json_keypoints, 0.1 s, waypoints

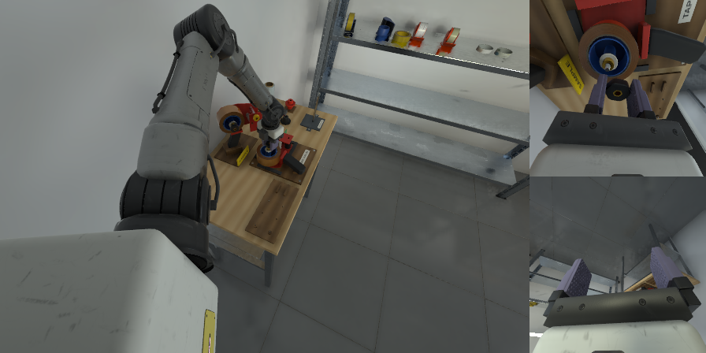R 596 -165 423, 7 10 -99, -98 -16 -8, 94. L 232 706 133, 0 0 -100, 67 -75 0, 34. Base. Head 86 54. Camera 165 73 788, 4 58 -81, 100 -7 0
{"right": {"points": [588.4, -176.4, 541.8, 652.4, -155.8, 427.3, 540.3, -174.1, 418.0]}, "left": {"points": [231.5, 706.1, 253.5, 249.9, 685.9, 133.6, 214.0, 726.0, 133.4]}, "base": [0.0, 0.0, 0.000], "head": [1.500, 0.949]}

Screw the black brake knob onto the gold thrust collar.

{"left": {"points": [228.4, 725.4, 253.4, 237.3, 719.7, 133.4, 220.5, 732.4, 133.4]}, "base": [-0.2, 0.1, 0.000], "head": [1.489, 0.950]}
